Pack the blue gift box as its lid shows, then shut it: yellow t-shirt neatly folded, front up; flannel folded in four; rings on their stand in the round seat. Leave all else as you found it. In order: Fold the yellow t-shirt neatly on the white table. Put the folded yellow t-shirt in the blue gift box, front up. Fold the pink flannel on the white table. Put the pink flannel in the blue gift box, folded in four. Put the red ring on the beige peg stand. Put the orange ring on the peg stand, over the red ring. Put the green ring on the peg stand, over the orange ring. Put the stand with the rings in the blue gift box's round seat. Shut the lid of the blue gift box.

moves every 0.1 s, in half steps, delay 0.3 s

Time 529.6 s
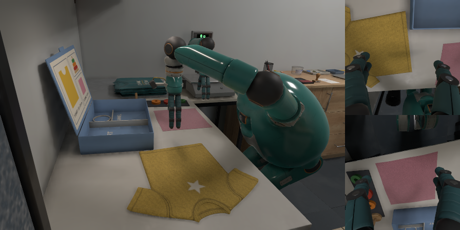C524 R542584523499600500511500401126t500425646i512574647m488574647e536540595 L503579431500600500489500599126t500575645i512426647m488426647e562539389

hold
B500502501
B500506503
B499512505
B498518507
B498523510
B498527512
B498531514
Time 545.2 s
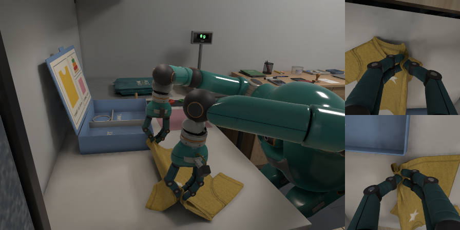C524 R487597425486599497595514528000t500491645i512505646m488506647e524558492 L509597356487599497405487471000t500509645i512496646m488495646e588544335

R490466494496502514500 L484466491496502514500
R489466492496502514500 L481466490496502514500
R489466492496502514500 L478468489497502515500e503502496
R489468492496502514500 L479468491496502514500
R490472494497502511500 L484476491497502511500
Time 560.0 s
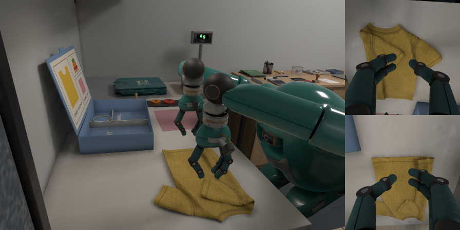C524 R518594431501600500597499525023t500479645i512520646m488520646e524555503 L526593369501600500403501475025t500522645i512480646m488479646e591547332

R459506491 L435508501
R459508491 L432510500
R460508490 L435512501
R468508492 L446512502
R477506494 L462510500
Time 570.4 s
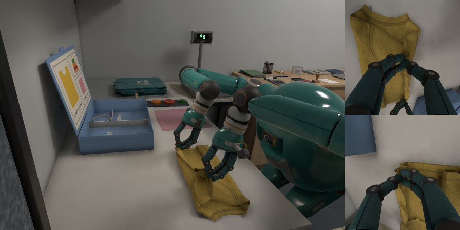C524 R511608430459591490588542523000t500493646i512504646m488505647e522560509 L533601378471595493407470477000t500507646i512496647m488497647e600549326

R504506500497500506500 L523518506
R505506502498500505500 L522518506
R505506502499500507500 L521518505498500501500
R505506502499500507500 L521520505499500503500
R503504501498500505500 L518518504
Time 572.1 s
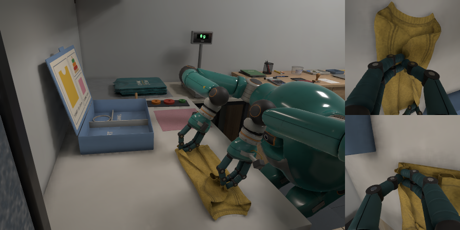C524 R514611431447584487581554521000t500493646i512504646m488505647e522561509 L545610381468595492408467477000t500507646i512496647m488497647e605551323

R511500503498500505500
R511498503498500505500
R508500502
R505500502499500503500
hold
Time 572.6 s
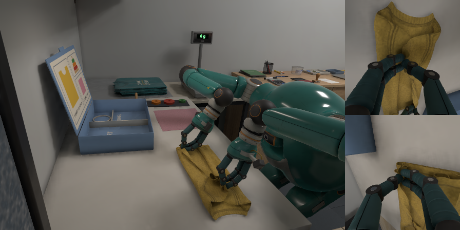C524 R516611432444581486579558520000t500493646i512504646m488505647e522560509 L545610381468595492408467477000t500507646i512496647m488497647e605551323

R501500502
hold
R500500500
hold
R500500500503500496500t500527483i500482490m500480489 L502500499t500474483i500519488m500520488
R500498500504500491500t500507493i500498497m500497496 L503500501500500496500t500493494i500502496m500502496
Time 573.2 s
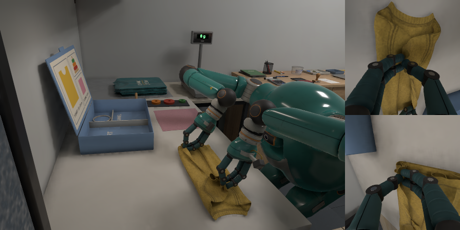C524 R518610432442580485577560520000t500493646i512504646m488505647e522560509 L545610381468595492408467477000t500507646i512496647m488497647e605551323

R503498501502500487500t500488499i500514500m500513500 L505500502501500493500t500512499i500486499m500485499
R503498501502500487500t500483500i500519501m500518501 L505498502502500495500t500518500i500482500m500481500
R503498501504500486500t500482501i500519501m500518501 L505498502502500495500t500519502i500482501m500480501
R502498499504498486500t500491501i500509501m500509501 L505500502502500492500t500509501i500491501m500490501
R502498499504500486500t500498500m500503500 Lm500497501
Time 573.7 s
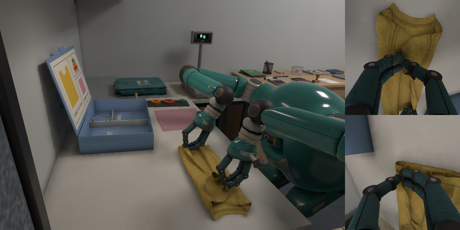C524 R518610433448585487582553521013t500484645i512514646m488515646e522560509 L546610381472596493407471477012t500515644i512486646m488486646e605551323

R502498499504500486500 L503500501502498495500
R502498499502500487500i500499500 L505500502501498493500m500501500
R501498502502500487500 L505500502501500493500
R501500502501500490500
hold
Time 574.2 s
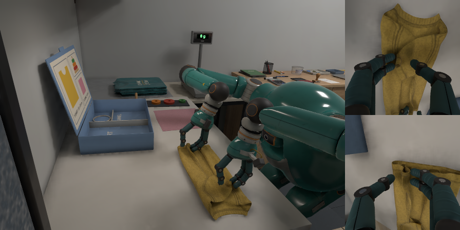C524 R519610432459590490587543523031t500476645i512524647m488523647e522560509 L547610381477597494406476475031t500525645i512477647m488477647e604551324

hold
R502498499503500496500 L503500501501500497500
R503500501504500491500 L503500501502500495500
R505500502504500486500 L504500500502500492500
R505500502504500482500 L505502502503500489500
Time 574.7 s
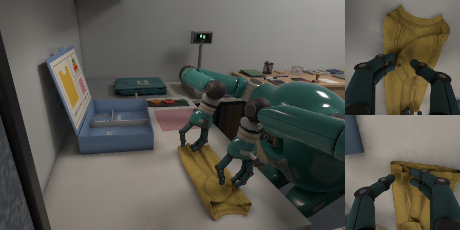C524 R520610433465593491590536523030t500476645i512523647m488523647e522561510 L548610382480598495405479476031t500525645i512477647m488477647e603551324

R507500501505500479500 L506502503503500489500
R508500502505502479500 L508502502503500489500
R508500502506502481500 L508502502503500489500e496494505
R508502502506500481500e500502491 L507500501501500490500
R510502501506500481500 L507500501502500492500
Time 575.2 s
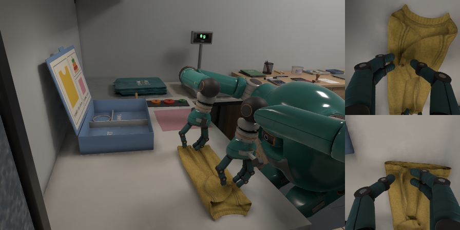C524 R522610433481598495595520524030t500476645i512523647m488523647e522562509 L549610382489599497404489475031t500525645i512477647m488477647e602551325

R510500501503500485500 L508500502502500492500
R511500503503500489500 L508500502502500492500
R512502505504500491500 L508500502502500495500
R514502504502500492500 L508500502502500495500
R513502502502500492500 L510500501502500495500
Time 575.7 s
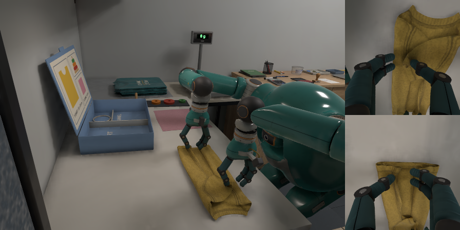C524 R524610434495600499597505525030t500476645i512523647m488523647e522563508 L552610382497600499403497475031t500525645i512477647m488477647e601550325

R514500504501500490500 L508500502502500495500
R514500504501500490500 L508500502502500495500
R511500503 L508500502
R507502501503500496500 L505500502501500497500
L503500501
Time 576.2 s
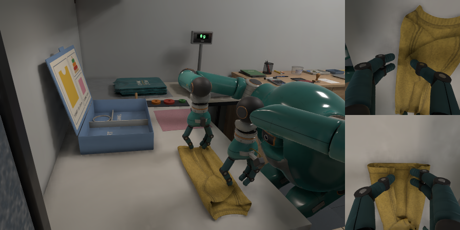C524 R529611435505600501597495525030t500476645i512523647m488523647e522564507 L554610383502600501403502475031t500525645i512477647m488477647e601550325

R501500502
R501500502
hold
hold
R502484499498500501500t500499500i500502500m500501500 L499486498t500501500i500499500m500498500
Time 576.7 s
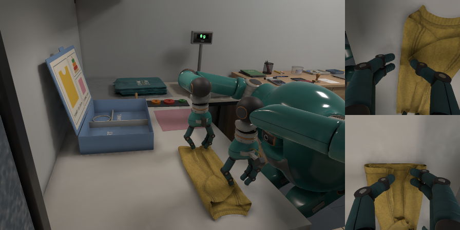C524 R530611435506600503597493525030t500476645i512523647m488523647e522564507 L555610383503600501403504475031t500525645i512477647m488477647e601550325

R504468500497500504500 L497470499499500503500
R505454502498500508500i500501500e506466506 L495456498498500505500m500499500
R507450501496502509500t500499500 L493450499498502505500
R509458500497512506500 L487458500499512503500
R507472501497524504500 L480472502500524500500
R507480501499530503500 L472482504501530497500e480488513
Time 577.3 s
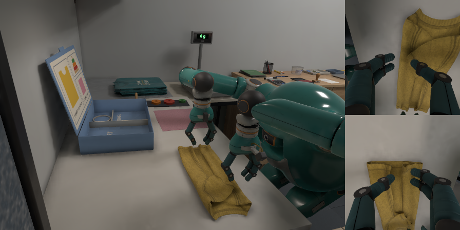C524 R531605435503600501597497525032t500475645i512524647m488524647e522560507 L554605383501600501403502475033t500525645i512476647m488476647e602549325

R507482501499530503500 L468484508501530497500
R507482501498530501500 L461484512501532497500
R507486501498530501500 L456486515502532499500
R507486501498532501500 L452486517502530499500
R507488501499532503500 L453488519502530499500
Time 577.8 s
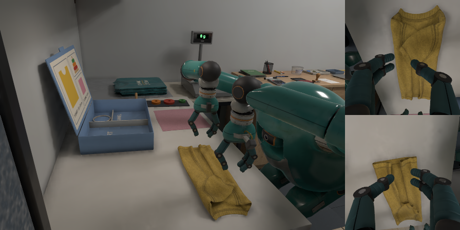C524 R533597435498600499600502505033t500474646i512524647m488524647e524554508 L548597384502600501400502495033t500525645i512476647m488476647e598546328

R507490501499530503500 L452492521502530499500
R507492501498530501500e505484502 L452492524502530499500
R507492501498530501500e507480501 L454492525501530497500
R507494501498530501500 L459494525501532497500
R506496499498530501500 L464496526502532499500
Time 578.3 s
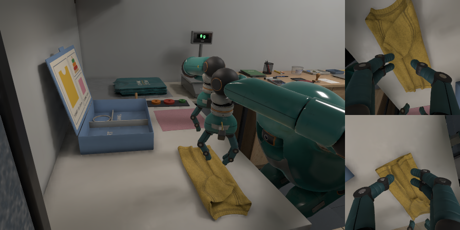C524 R535593436496600498597503475033t500474646i512524647m488524647e525551508 L536593389504600502403503525033t500525645i512476647m488476647e586546336

R504498498499532503500 L470498528502530499500
R504500500499532503500 L475500529502530499500
R504500500498530501500 L479500529504530500500
R504502498497530499500 L481502533504530500500
R504504498496530500500 L482504535504530498500e478498530
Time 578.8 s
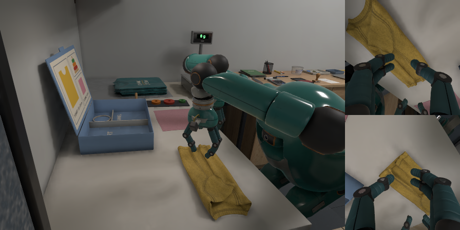C524 R536592435493600498584504446033t500474646i512524647m488524647e526547508 L525592397507600501416505554033t500525645i512476647m488476647e574547346

R504504498496530502500 L482506537502530499500
R504506498496530502500 L483506541503530501500
R504508498496530502500 L484508543504532500500
R503510496498532501500 L485508544504532498500
R503510496498532501500e502494499 L486510546504530498500
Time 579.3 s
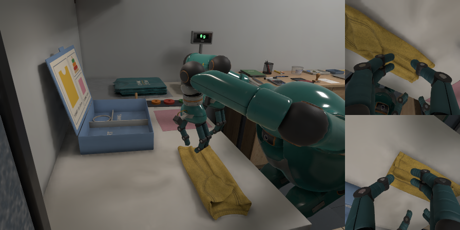C524 R537592435492600497565503424033t500474646i512524647m488524647e527546508 L520593406509600502435504576033t500525645i512476647m488476647e567547355

R503512496496530500500e504490500 L487512548504530500500
R503514496496530500500e503494501 L489514551504530500500
R503514496496528502500 L491516550504528498500
R501512497498524501500 L492514541502524499500
R501510497498518501500 L496510530503518501500
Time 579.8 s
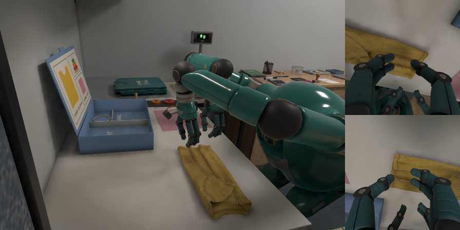C524 R538595434490599497543501410033t500474646i512524647m488524647e527545508 L516595418511599503457502590033t500525645i512476647m488476647e562550363

L498504517
R500502500500502500500 L498502505500502500500
hold
hold
R500508500 L502508499
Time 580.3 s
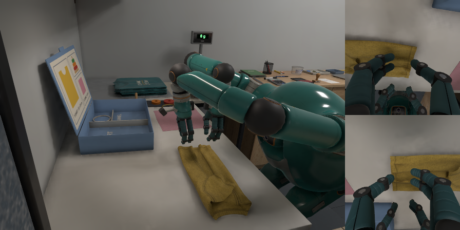C524 R538598433488599497525499403033t500474646i512524647m488524647e527545507 L515598427512599503475500597033t500525645i512476647m488476647e558552371

R501518502 L503518501
R501530502 L505530504
R500538500 L506538506
R501542502 L506540506
R499542503 L504538507
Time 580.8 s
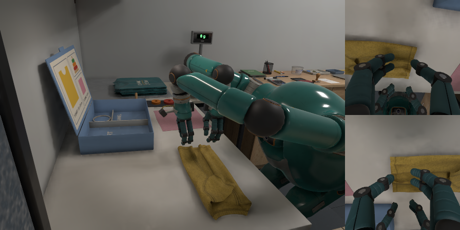C524 R538600433489599497525500403033t500474646i512524647m488524647e527546507 L515600427512599503475500597033t500525645i512476647m488476647e558553371

R499532503 L503532505
R500524500 L505524504
R500512500 L504512503
L500504500
hold
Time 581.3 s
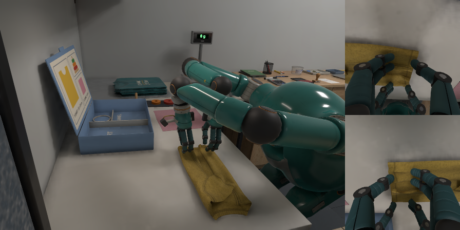C524 R538610434489599497525500403033t500474646i512524647m488524647e525551507 L516610429512599503475500597033t500525645i512476647m488476647e556558370

hold
R500500500
R500502500 L500502500
R500506500 L500506500
R500508500 L502508499
R500508500 L503508501
R499506498 L501506502
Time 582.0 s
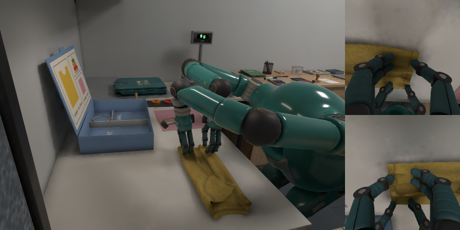C524 R538612434488599497525500403033t500474646i512524647m488524647e524552507 L516612429512599503475500597033t500525645i512476647m488476647e556558369

R499506498 L500506500
R498508501 L500508500
R498508501 L500508500
L500508500
Ri500501500
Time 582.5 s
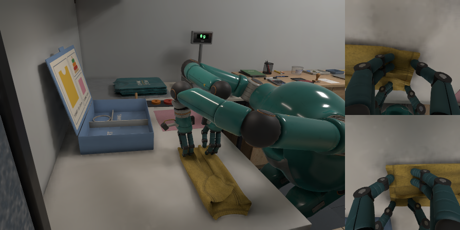C524 R538614434488599497525500403033t500474646i512524647m488524647e524553507 L517613429512599503475500597033t500525645i512476647m488476647e556559369

R498508501
L500508500t500501501i500499501
Ri500501501 L500508500502500499500
hold
Li500498501
hold
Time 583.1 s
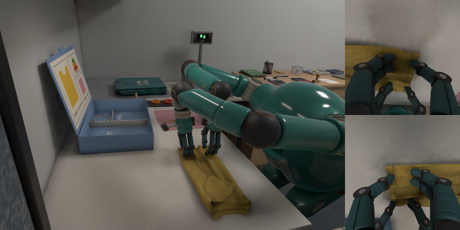C524 R538614434488599496525499403033t500474645i512524646m488524647e524554507 L517614429511599503475500597032t500525645i512476646m488476647e556560369

hold
Rt500505500i500497501m500495500 Lt500495500i500504501m500505500
hold
Ri500496500m500495500 Lt500495500i500504501m500505500
Rt500504500i500496500m500495500 Lt500495500i500505500m500505500
Rt500504500i500496500m500495500 Lt500495500i500505500m500505500
Rt500504500m500495500 L500506500t500495500m500506500
Rt500504500i500497501m500495500 Lt500495500i500504501m500506500
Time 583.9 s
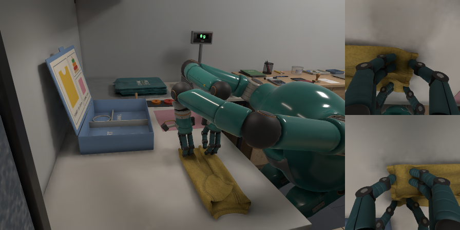C524 R538614434488599496525499403025t500479645i512521646m488520647e524554507 L517614429511599503475500597024t500520646i512480646m488480647e556560369

Rt500504500i500497501m500495500 L502508499t500495500i500503501m500506500
Rt500504501i500497501m500495500 Lt500495500i500504501m500506500
Rt500504501i500497501m500494500 Lt500495500i500504501m500506500
Rt500505500i500496501m500494500 Lt500495500i500504500m500507499
Rt500506500m500494500 Lt500494500i500505500m500507499
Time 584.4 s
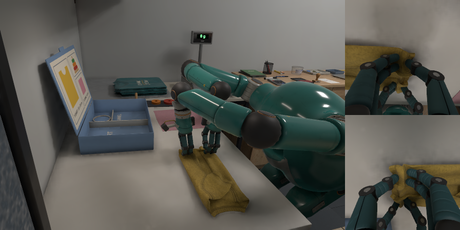C524 R538614434488599496525499403012t500485645i512515646m488512647e524554507 L517614430511599503475500597008t500513646i512487646m488488647e556560369

Rt500506499i500495500m500493499 Lt500499499i500505500m500508499
Rt500501499i500495500m500492499 L499508498i500505500m500508499
Ri500494500m500492499 Lt500488495i500507497m500510495
R500508500t500506498i500498499m500495498 Lt500476488i500514492m500517490
Rt500519492i500490495m500487493 Lt500466480i500522488m500525485
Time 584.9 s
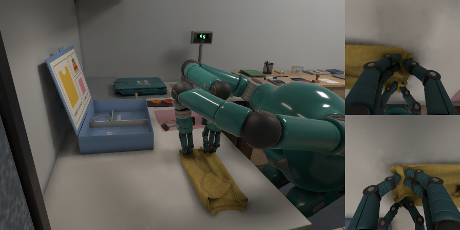C524 R538614434488599496525499403005t500488647i512512647m488508648e524553507 L517614430511599504475499597002t500510647i512490647m488491648e556560369

R499508503t500530484i500481490m500478487 Lt500467478i500524487m500526484
Rt500534479i500477488m500474484 Lt500467479
Lt500468479
Rt500532479i500479489
hold
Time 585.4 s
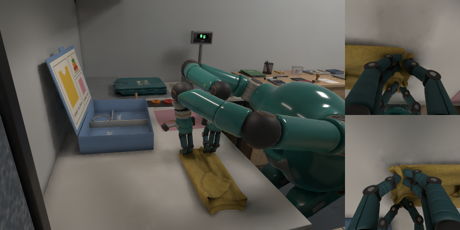C524 R538614434488599496525499403001t500489646i512508645m488506648e524553507 L517614430512599504475499597000t500509646i512492646m488493647e556560369

L499508498
R500508500
hold
hold
L499510498
hold
R498508501 L499508498
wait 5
R500502500 L497502499
R500494500 L497494499
R498484501 L498484501
R498474501 L500472500
R500468500501500502500 L500468500m500526485
R500468500 L499468498
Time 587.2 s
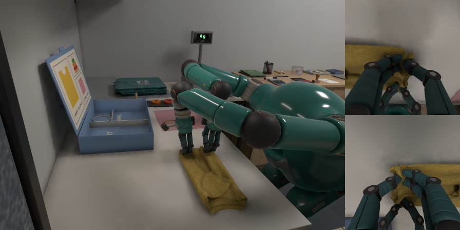C524 R538613434488599497525500403000t500490646i512507645m488506647e524553507 L517613429512599503475500597000t500509646i512492646m488493647e556560369

R500470500 L497470499499500498500
R500470500 L498468501
R500468500 L498468501
R500468500 L498470501
R500470500 L500470500
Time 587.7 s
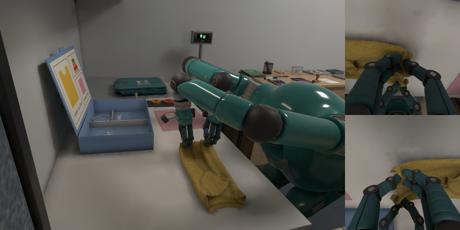C524 R538604434488599497525500403000t500490645i512507645m488506647e526549507 L517604429513599503475500597000t500509645i512492646m488493647e557555370

R500470500 L500468500
R500470500e509478500 L497468499
R500470500501500502500 L498470501499500498500
R500470500 L498470501
R500470500 L500470500
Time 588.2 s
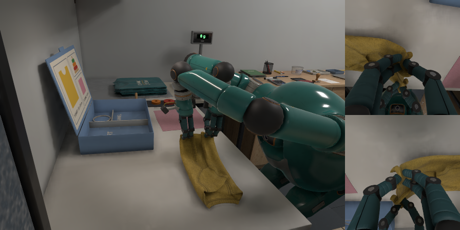C524 R538596434488599497525500403000t500490645i512507645m488506647e527546507 L516596429513599503475500597000t500509645i512492646m488493647e557552372

R500468500 L497470499
R500470500 L498470501502500499500
R500478500 L500476500
R500484500 L500484500
L499490498
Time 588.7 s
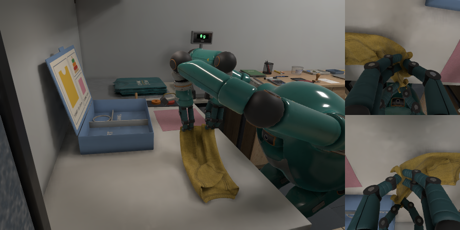C524 R538588434487599497525500403000t500490645i512507645m488506647e529541507 L516588429513599503475501597000t500509645i512492646m488493647e558548374

R502496499
hold
R500500500
hold
hold
R501502493 L502500495
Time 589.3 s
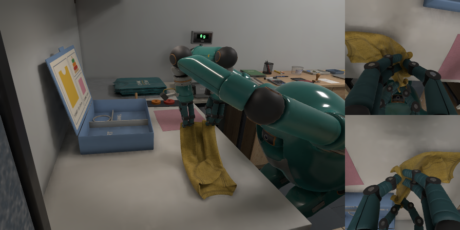C524 R538584434487599497525501403000t500490645i512507645m488506647e529539507 L516585429514599503475500597000t500509645i512492646m488493647e558547375

R503502485 L504502486
R506502477501500502500 L506502477
R507502471 L506502469503498501500
R508502468503500501500 L508502468
R508504468503500501500 L506504469503500501500
R506506469503500501500 L506504469
R506506469 L507504471503500501500
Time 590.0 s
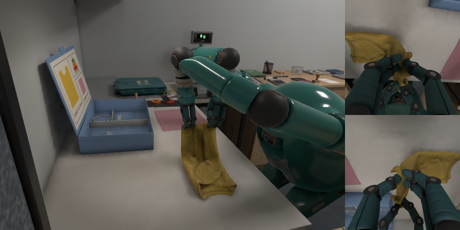C524 R539585429486599498525501403000t500490645i512507645m488506647e530539502 L517585425513599504475499597000t500509645i512492646m488493647e560547371

R507506471501500502500e511492469 L507506471
R507506471501500502500 L507506471503500501500e513500473
R507506471503500501500 L507506471e516500471
R505508472503500501500 L505506472503500501500
R505510472 L505510472
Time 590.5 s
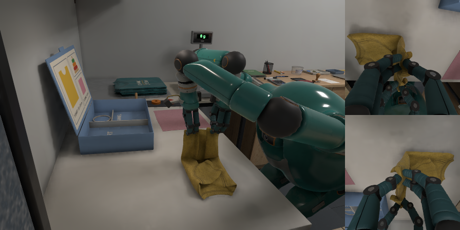C524 R541586420485599500525504403000t500490645i512507645m488506647e532538491 L519586416512599507475497597000t500509646i512492646m488493647e563549360

R505510472503500501500 L505510472504500500500
R505510472504500503500 L505510472
R505512472504500503500 L505512472504500500500
R506516474504500500500 L506516474505500502500
R506518474504500500500 L506518474
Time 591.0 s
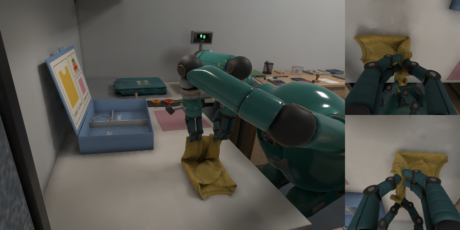C524 R542589413485599503525507403000t500490645i512507645m488506647e534539482 L521589409512599510475494597000t500509646i512492646m488493647e567551353

R505518475504500503500 L506518474503500501500
R506520477504500503500 L505518475505500502500
R506520477504498503500 L505520475505500502500
R505520475504498500500 L505520475504500500500
R506520477504500500500 L506520477504500500500
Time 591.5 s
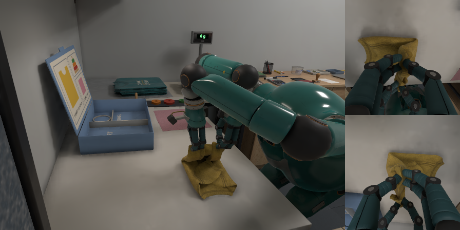C524 R543593406484598507525511404000t500490645i512507645m488506647e537542473 L522593401511599513475490596000t500509646i512492646m488493647e572554345

R506522477504500503500 L506520477504500503500
R506520478504500503500 L504520478504500503500
R505520479503500501500 L504520478505500502500
R502522478504500500500 L504522478
R504524478505500502500 L505524479504500500500
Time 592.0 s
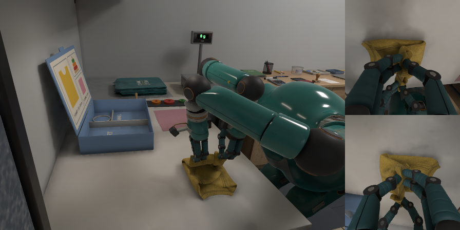C524 R545598400483598510525515404000t500490645i512507645m488505647e540545466 L524598396510598517475486596000t500509646i512492646m488493647e575557340

R506524478504500503500e519508472 L505524479505500502500
R506522481504500503500e516510475 L505522479
R503518485e513508482 L503518485503500501500
R503516489 L501514490
R502508495502500499500 L502508495
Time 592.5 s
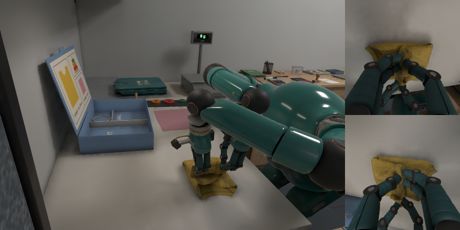C524 R546604394482597515525519405000t500490645i512507645m488505647e544548459 L525604390509597522475481595000t500509646i512492646m488493647e580561335

hold
R500500500500500500500
hold
hold
hold
